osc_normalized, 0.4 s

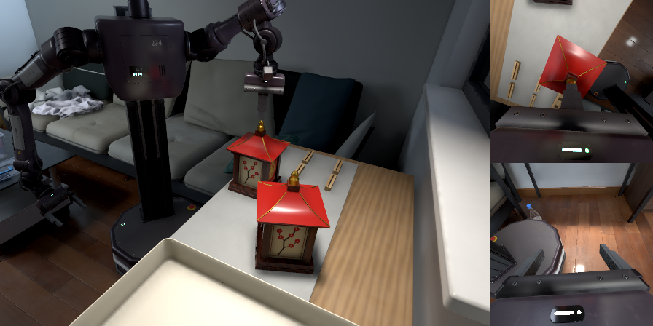R 102 -365 523, 58 58 -57, 71 -71 0, 110. L 512 255 1032, 0 0 -100, -51 -86 0, 0. Base. Camera 1232 -169 1338, -77 40 -50, 44 90 5

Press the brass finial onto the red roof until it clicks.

[-0.002, -0.001, 0.000, 0.000, 0.000, 0.000, -1.00, -0.004, -0.003, -0.090, 0.000, 0.000, 0.000, 1.00, 0.000, 0.000, 0.000]
